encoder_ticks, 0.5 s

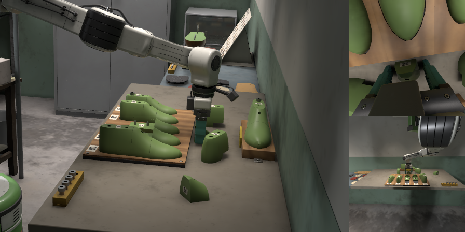R joints -29 77 -105 77 81 -73 -123, 623 532 16, 0 0 -100, -79 61 0, 74. Torso joints 474. Base. Camera 1854 -397 566, -79 53 -31, 55 84 5
1722,2930,849,2928,2966,1221,645,74,474,0,0,2048

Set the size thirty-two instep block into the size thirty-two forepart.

1721,2927,849,2925,2964,1223,645,43,474,0,0,2048
